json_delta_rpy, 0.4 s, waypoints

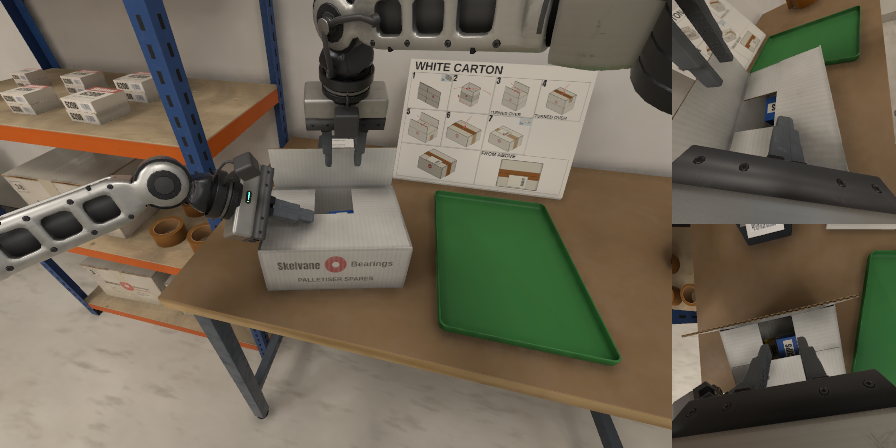R 557 45 195, 26 4 -96, 14 -99 0, 38. L 485 101 121, 38 -76 -52, -82 -2 -57, 0. Base. Head 6 41. Camera 123 9 428, 75 8 -66, 11 -99 0

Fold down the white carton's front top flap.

{"right": {"position": {"x": 61.9, "y": -8.3, "z": 15.9}, "rotation": {"roll": 2.2, "pitch": -15.3, "yaw": -0.2}, "grip": 0.00}, "left": {"position": {"x": 1.4, "y": 1.6, "z": -2.9}, "rotation": {"roll": 0.4, "pitch": 0.2, "yaw": 0.3}}}
